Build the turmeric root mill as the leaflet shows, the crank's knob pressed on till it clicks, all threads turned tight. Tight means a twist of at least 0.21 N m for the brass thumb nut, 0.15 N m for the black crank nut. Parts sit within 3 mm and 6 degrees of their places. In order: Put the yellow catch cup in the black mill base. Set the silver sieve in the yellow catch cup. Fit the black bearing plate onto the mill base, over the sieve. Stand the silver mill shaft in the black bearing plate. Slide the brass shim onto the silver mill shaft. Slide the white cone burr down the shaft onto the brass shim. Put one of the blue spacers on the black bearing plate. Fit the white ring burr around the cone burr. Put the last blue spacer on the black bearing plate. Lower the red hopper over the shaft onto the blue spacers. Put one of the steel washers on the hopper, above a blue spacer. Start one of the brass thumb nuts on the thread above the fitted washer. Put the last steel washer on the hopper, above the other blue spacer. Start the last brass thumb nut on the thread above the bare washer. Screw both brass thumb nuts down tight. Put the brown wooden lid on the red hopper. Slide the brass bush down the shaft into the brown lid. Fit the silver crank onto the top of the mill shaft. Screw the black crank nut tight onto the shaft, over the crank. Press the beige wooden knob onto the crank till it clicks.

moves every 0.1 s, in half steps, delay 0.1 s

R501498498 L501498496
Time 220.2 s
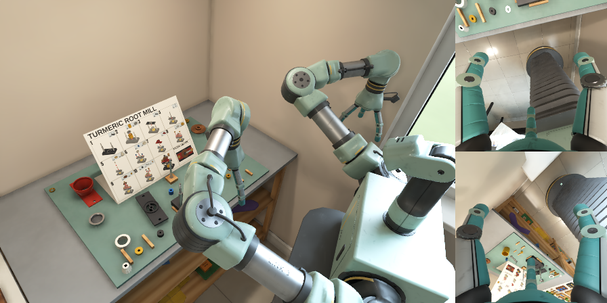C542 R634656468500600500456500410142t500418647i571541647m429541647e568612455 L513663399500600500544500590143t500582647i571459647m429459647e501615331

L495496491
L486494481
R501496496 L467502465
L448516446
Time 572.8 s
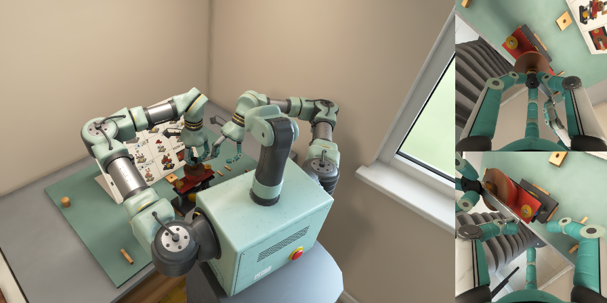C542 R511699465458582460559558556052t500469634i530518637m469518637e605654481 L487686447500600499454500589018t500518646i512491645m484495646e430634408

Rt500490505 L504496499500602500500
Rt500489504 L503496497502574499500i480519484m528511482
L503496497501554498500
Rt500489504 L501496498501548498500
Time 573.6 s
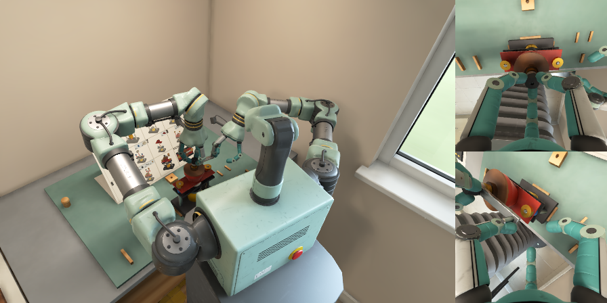C542 R511699465458581460559558556054t500466634i530518637m469518637e606654481 L487686447500600499536501593018t500517645i513493646m484494646e430628407

Rt500491503 L503496497502546499500
Rt500497500 L501496498500544500500t499479488i478515484m528513481
Rt500500501 L501496498500544500500
Rt500501500 L501496498500548500500
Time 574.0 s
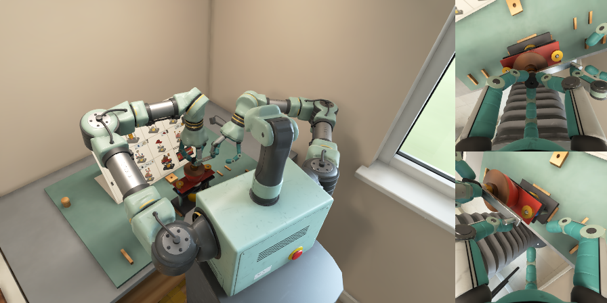C542 R510699464458582460559558557058t500459636i530518637m469518637e605654481 L488686448500600499560501580017t500517645i515496645m485492646e431626407

Rt500502500 L499496496502572499500t499479488i477513484
Rt500503500 L499496496502602499500e499496498
L499496496499622498500t499479488i476512484m527514481
Rt500504501 L499496496500630500500
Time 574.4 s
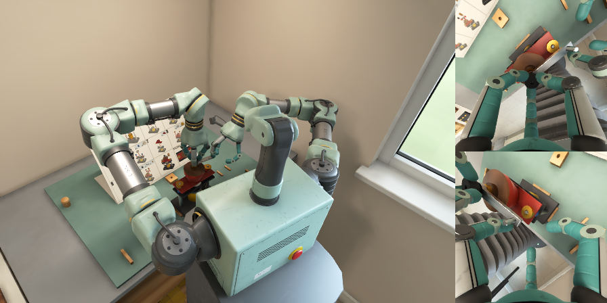C542 R510699464458582460559558557058t500460636i530518637m469518637e605654481 L488686448500600500589500545017t500517645i515495646m485492646e431625406

Rt500505501 L499496496500630500500
L498496494500626500500
Rt500506500 L498496494499602498500
L498496494499576498500
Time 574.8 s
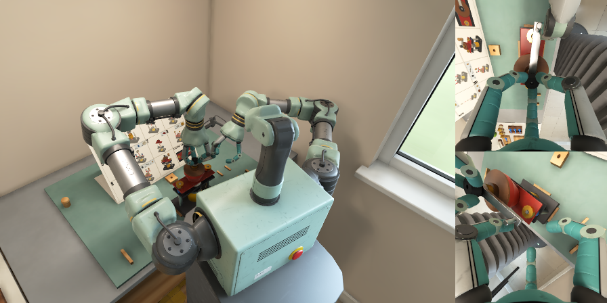C542 R510698464458581460559558557057t500461637i530518637m469518637e605654481 L488686448499600500595501470017t500517645i513493646m484494646e432622406

Rt500506499 L498496494499554498500
R499498496500500500500t500506499 L499498496500492500500t499480488i480516485m531510481
Rt500507499
hold
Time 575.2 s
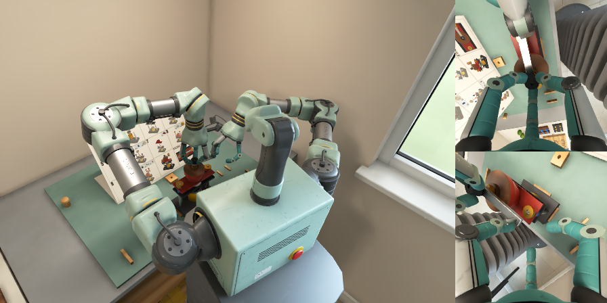C542 R510698464457581460558559557055t500464637i530518637m469518637e605654481 L488687448500600500588500452017t500517645i513493646m483493646e432621406

hold
hold
Lt499480489i478513485m530512480
Rt500502499
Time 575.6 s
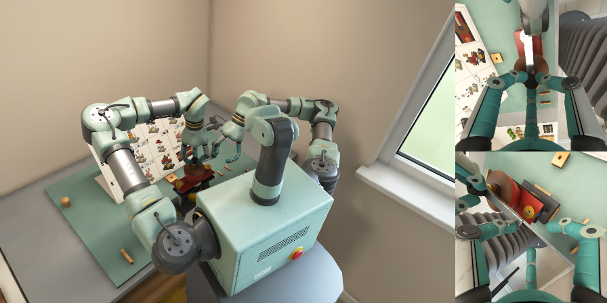C542 R510698464457581460558559557053t500467637i530518637m469518637e605654481 L488687448499600500591500458017t500516645i514494646m484492646e432621406

Rt500501500 Lt499480489i477513485m529512481
R499498498 L499498496500496500500t499481489
R499494498t500501500 L499498496500490500500t499481489
R499492496t500501500 L499498496500486500500t499481489i477513484
R502488493t500499500 Lt499481489i476512485m529513481
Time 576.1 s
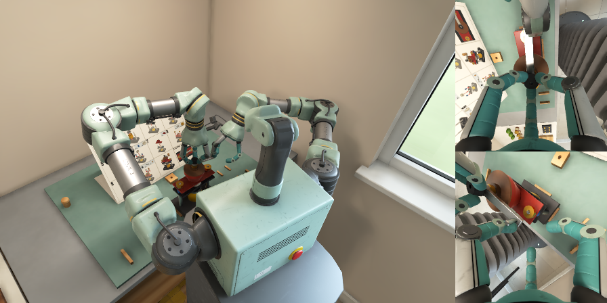C542 R510698464457581460558559556054t500466637i530518637m469518637e605654481 L488687448499600499592500460017t500516645i514494646m485491646e432621406

R506488490 Lt499481489i475511484m529514480
R512488484 Lt499481489i475510484m528515480
R515494481t500499500 Lt499481489i474509484m528516480
R517496479t500499500 Lt499487493i481505490m522513486
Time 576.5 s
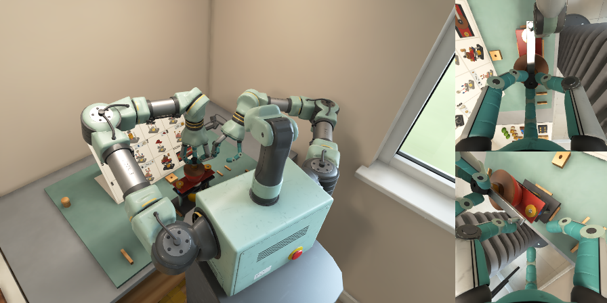C542 R511696463458581460558558557054t500466637i530518637m469518637e606653481 L488687448499600499593500464017t500516645i515495646m486490646e432621406

R514500482 Lt499488494i482504491m520512488
Lt499487494i481504491m521512487
R502498493 Lt499487494m522513487
Lt499487493i480505490m522513486
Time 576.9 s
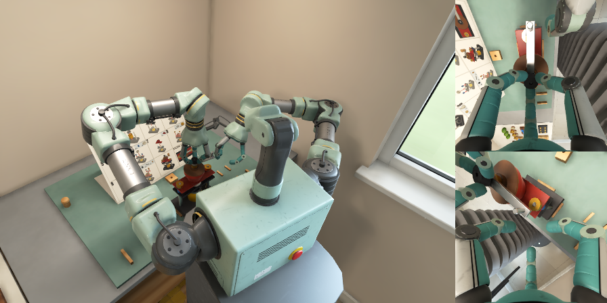C542 R514696460458581460558558557055t500465637i530518637m469518637e609653480 L488687448499600499593500464018t500516645i515494646m486490646e432621406

Lt499486493i479505490
Lt499486493i479505489m523514485
R497504497 Lt499485492i478505488m524515484
R493516496 Lt499485492m525515483
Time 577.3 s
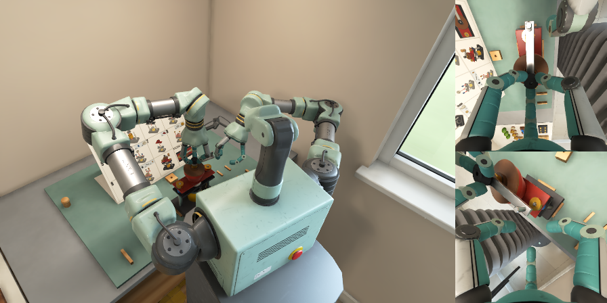C542 R514696460458581460558558557055t500465637i530518637m469518637e609653480 L488687448499600499593500464018t500516645i515494646m485490646e432621406

R487524497501500498500 Lt499485492i477506488
R485522500 Lt499484491m526515482
R484514502 Lt499484491i476506487
R485506506 Lt499484491m526516482
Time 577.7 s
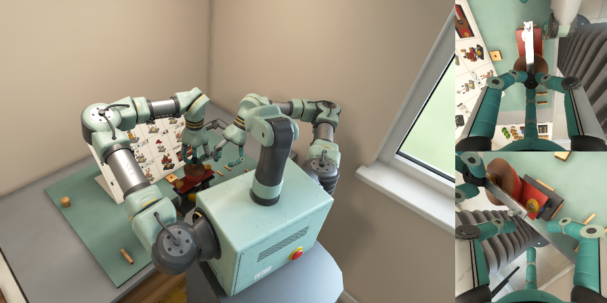C542 R512700460458582460559558557055t500465637i530518637m469518637e607655480 L488687448499600499593500464018t500516645i515493646m485491646e432621406

R486502508 Lt499484491i475506486
R486498510 Lt499483491
R490498507 Lt499483491i474507486
Lt499483490i474507485m527516481
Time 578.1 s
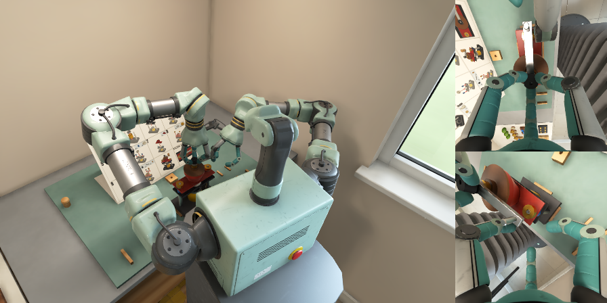C542 R510701462458582460559557557055t500465637i530518637m469518637e604656481 L488687448499600499593500464017t500516645i514493646m485491646e432621406

Lt499482490m528516480
hold
hold
L498496494501508498500t499483490
L498494494501520498500
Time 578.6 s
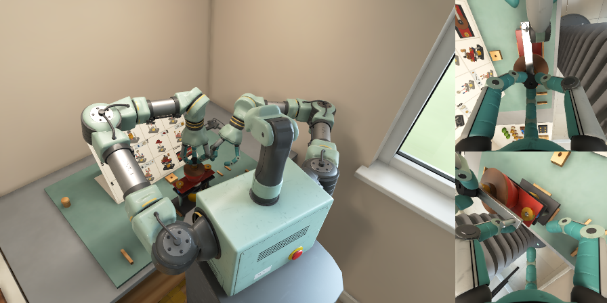C542 R509701463458582460559557557055t500465637i530518637m469518637e603656481 L488687448499600499593500464017t500516645i514493646m485491646e432621406

L498494494501552498500
L498494494502582499500t499483490
L498496494502604499500t499483491
L499496496502612499500t499483491
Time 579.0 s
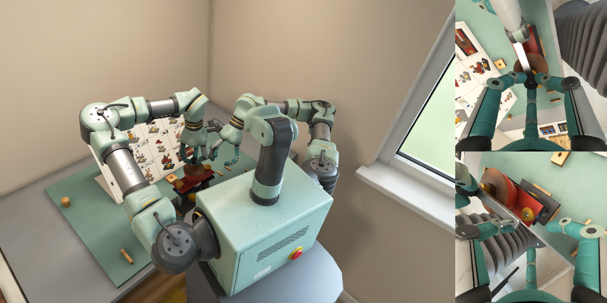C542 R509701463458582460559557557055t500464637i530518637m469518637e604656481 L488686448500600500576500435017t500515645i513491646m483492646e432620405

L499496496500612500500t499483491m530514480
L499496498500614500500t499484491i476510485
Rt500499500 L499496496500612500500t499484491
L499496498502608499500t498484491m531514480
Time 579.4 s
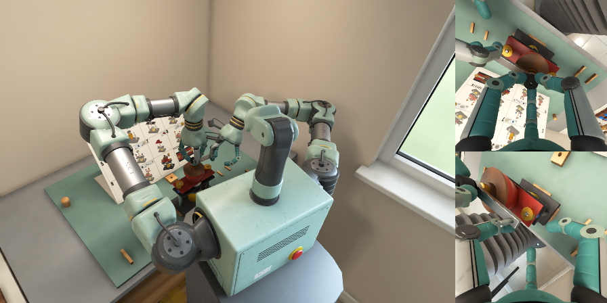C542 R509701463458582460559557557055t500465637i530518637m469518637e604656481 L488686447500600500518500402017t500515645i513491646m483492646e432618404

L499496496500574500500t498484491
L499496496500538500500t498484491
Lt498484491m531514479
Rt500500501 Lt498484491
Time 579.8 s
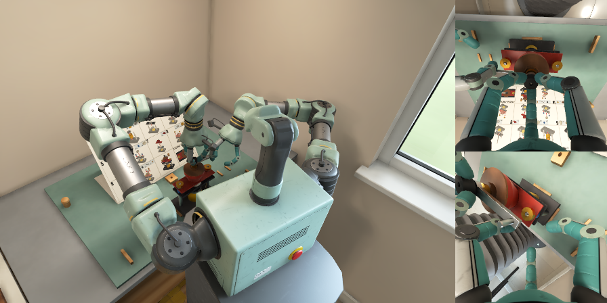C542 R509701463458582460559557557055t500464637i530518637m469518637e604656481 L488686447500600500477500403017t500515645i513491646m484491646e433617404

Lt498484491
Lt499488494i481507490m524511486
L499496498500494500500t500496498i493503497m509504496
L499496498500488500500t500501500i501500500m499500500
L499496498500480500500t500502500i502499500m499499500
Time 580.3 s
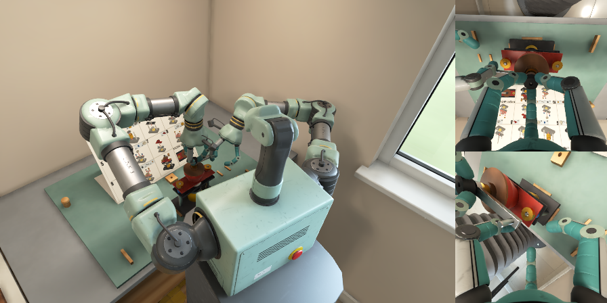C542 R509701463458582460559557557055t500464638i530518637m469518637e604656481 L488686447500600500477500403018t500516645i513491646m483491647e433617404

L499498496500470500500t500503500i502498500m498498500
Rt500500499 L499498496500438500500t500503500i503497500m497498500
L499498496500404500500t500507501i507496500m496497500
L499498496500378500500t500505501i506497500e495520505
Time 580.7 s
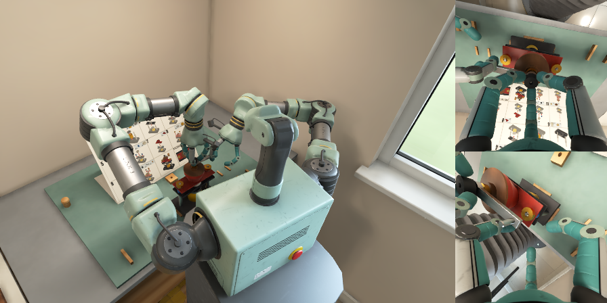C542 R509701463458582460559557557055t500464637i530518637m469518637e603656481 L488686448500600500496500400025t500520645i517490646m481489647e433617404

L499498496500370500500t500504501
L501498496499368498500
L501498496499368498500
L499498496500368500500
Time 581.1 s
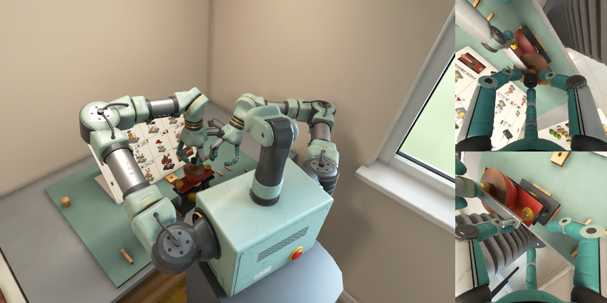C542 R509701463458582460559557557055t500464637i530518637m469518637e603656481 L488686447500600500565500424036t500525646i522487646m478487647e432620405

L499498496500368500500
L499498498500368500500
L499498496499368498500
L499498498500368500500
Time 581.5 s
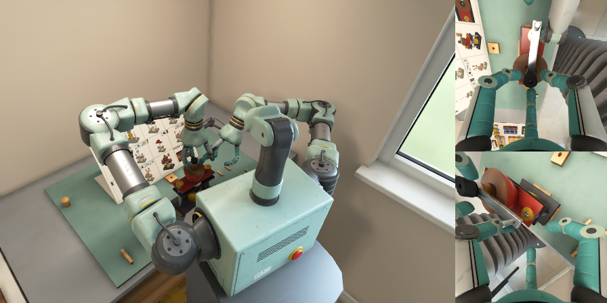C542 R509701463458582460559557557055t500464637i530518637m469518637e604656481 L488686447500600500600500494036t500525647i522487646m477487647e431622405

L499498496500368500500e496526507
L499498496498368501500
L501498496499368498500
L499498496499368498500
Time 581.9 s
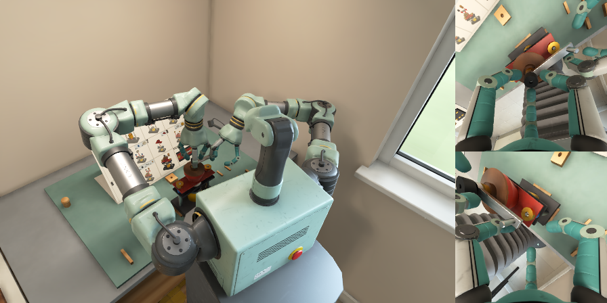C542 R509701463458582460559557557055t500464637i530518637m469518637e604656481 L488686447500600500574500568036t500525647i522487646m477487647e430626406

L499498498500368500500
L499498496498366501500
L501498498500368500500
L501498496500368500500e498530507
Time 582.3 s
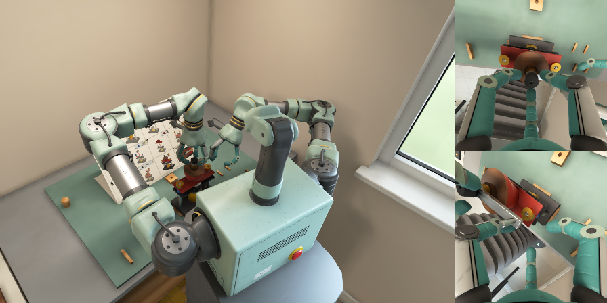C542 R509701463458582460559557557055t500464637i530518637m469518637e604656481 L487686448500600500502500600036t500525647i522487646m477487647e430630407

L499498496500368500500
L499498496500368500500
L499498498499368498500
L499496498499368498500
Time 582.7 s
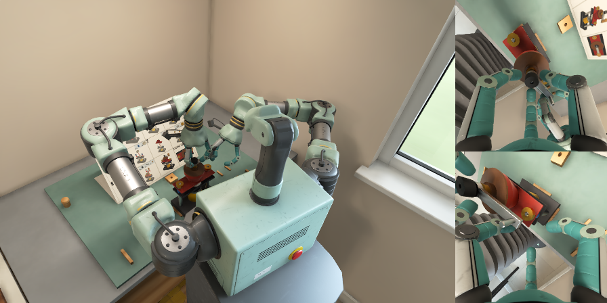C542 R509701463458582460559557557055t500464637i530518637m469518637e604656481 L488686447500600500430500571036t500525647i522487646m477487647e429634408

L499498498498368499500e503540510
L499496496498368501500
L501498496498368501500
L499498496500368500500
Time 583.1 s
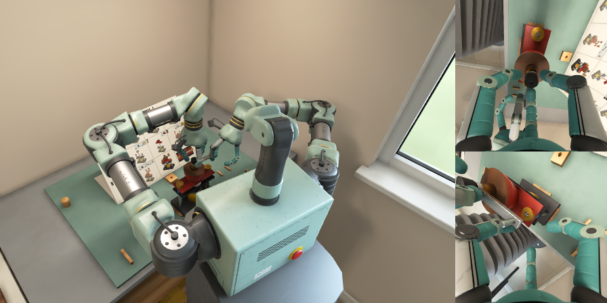C542 R509701463458582460559557557055t500464637i530518637m469518637e604655481 L488686448501600500400501499036t500525647i522487646m477487647e430640410

L499498496500376500500
L499498496500412500500
hold
hold
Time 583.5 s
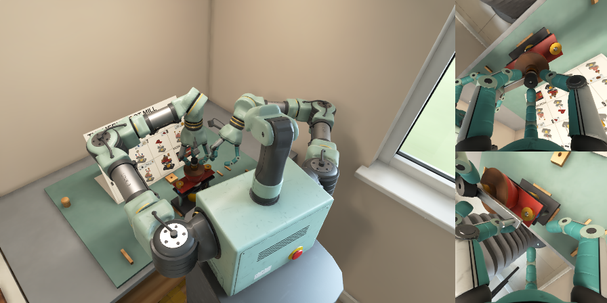C542 R509701463458582460559557557055t500464637i530518637m469518637e604655481 L488686447500600500426500432036t500525647i522487646m477487647e430645411

L499498498500498500500
hold
hold
L499498496500502500500t500496500i497502500m505502500
L499498496500506500500t500495500i496503500m505503500
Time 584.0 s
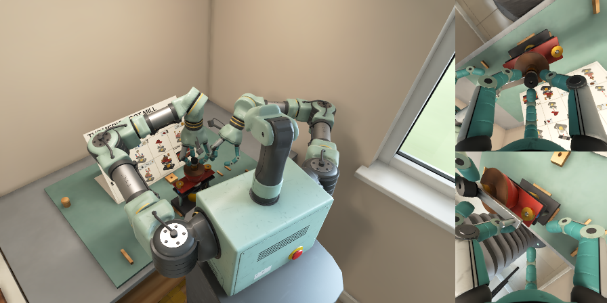C542 R509701463458582460559557557055t500464637i530518637m469518637e604655481 L488686448500600500431500428036t500525647i522487646m478487647e431646411

L499498496500510500500t500495500m505503500
L499498496502516499500t500495500i496503500m505503499
L499498496502526499500t500495500i496502500m505503499
L501498496502540499500t500495500i496502500m505503500
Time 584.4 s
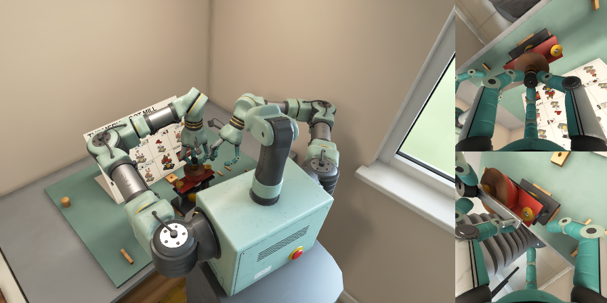C542 R509701463458582460559557557055t500464637i530518637m469518637e604655481 L488686447500600500426500433023t500519647i518490647m483490647e431645411

L501496496500572500500t500499499i499501499m502501499
L501496498500604500500t500492495i489507494m512506493
L499498498500626500500t500484491i480512488m522511486
L499498498502634499500i482511489e498472494
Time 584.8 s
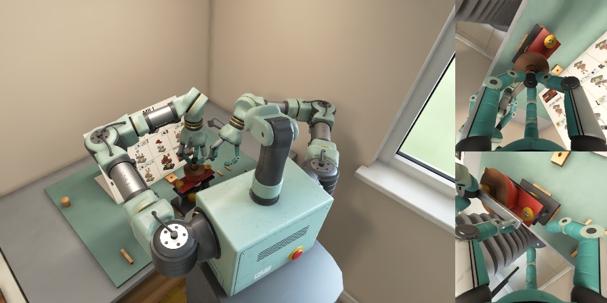C542 R509701463458582460559557557055t500464637i530518637m469518637e604655481 L488686447500600500404500473019t500517646i515491646m484492646e430642410

L499496496502636499500t500485493
Rt500500501 L501496496502636499500m522510487
L501496496502634501500t500484492i481511489m523511486
L499496496502634501500i481512488m524511485
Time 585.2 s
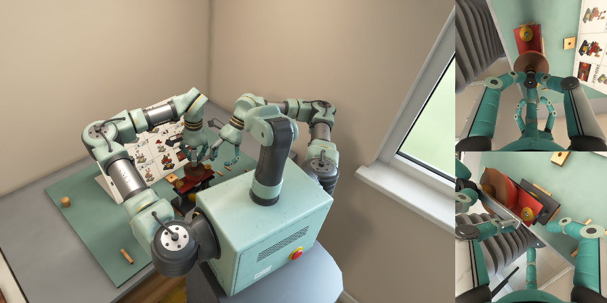C542 R509701463458582460559557557055t500464637i530518637m469518637e604656481 L488686447501600500415501552018t500516646i515492645m484492646e429637409

Rt500501500 L499496496502634499500t500483491i480512488
L499496496500636500500i480512487m525511484
L499496498500636500500t500482491i479512487m525512484e503480497
L499496496502636501500t500481490i478512486m526513483
